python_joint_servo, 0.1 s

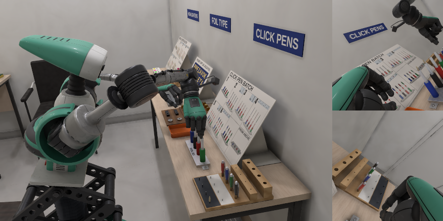R joints 144 20 -122 92 106 -109 147, 524 -158 953, -1 -4 -100, -2 -100 4, 0, tips 15 39 124, 16 54 126, 6 45 65, -10 42 58, -22 41 52. L joints 101 96 -93 130 152 -13 -63, 502 195 939, 44 -52 -74, -56 49 -67, 8, tips 15 -35 125, 21 -58 125, 4 -59 126, -12 -59 122, -28 -61 110. Torso joints 142. Base. Camera 301 -1034 1446, 11 91 -40, 98 -16 -8
right.servo_j([2.510, 0.356, -2.132, 1.608, 1.845, -1.904, 2.562])
right.gripper.move(0.000)
right.move_thumb(0.015, 0.039, 0.124)
right.move_index(0.016, 0.054, 0.126)
right.move_middle(0.006, 0.045, 0.065)
right.move_ring(-0.010, 0.042, 0.058)
right.move_little(-0.022, 0.041, 0.052)
left.servo_j([1.767, 1.681, -1.620, 2.270, 2.651, -0.221, -1.103])
left.gripper.move(0.008)
left.move_thumb(0.015, -0.035, 0.125)
left.move_index(0.021, -0.058, 0.125)
left.move_middle(0.004, -0.059, 0.126)
left.move_ring(-0.012, -0.059, 0.122)
left.move_little(-0.028, -0.061, 0.110)
torso.move(0.142)
base.move(0.000, 0.000, 0.000)

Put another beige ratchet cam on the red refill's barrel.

right.servo_j([2.491, 0.165, -2.153, 1.429, 1.961, -1.905, 2.606])
right.move_thumb(0.016, 0.047, 0.122)
right.move_index(0.018, 0.046, 0.123)
right.move_little(-0.021, 0.040, 0.053)
left.servo_j([1.767, 1.681, -1.619, 2.272, 2.650, -0.221, -1.102])
left.move_index(0.021, -0.058, 0.126)
